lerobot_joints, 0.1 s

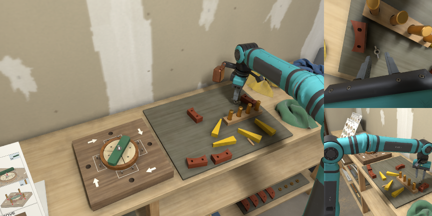R joints -7 6 97 0 78 -48, 709 77 928, 0 0 -100, -81 58 0, 35. Camera -212 538 1710, 74 -8 -67, -11 -99 -1
{"j1.pos": -6.7, "j2.pos": 5.7, "j3.pos": 96.6, "j4.pos": 0.2, "j5.pos": 77.6, "j6.pos": -47.7, "grip.pos": 32}

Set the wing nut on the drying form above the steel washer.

{"j1.pos": -6.5, "j2.pos": 5.9, "j3.pos": 96.5, "j4.pos": -0.3, "j5.pos": 77.5, "j6.pos": -48.4, "grip.pos": 32}
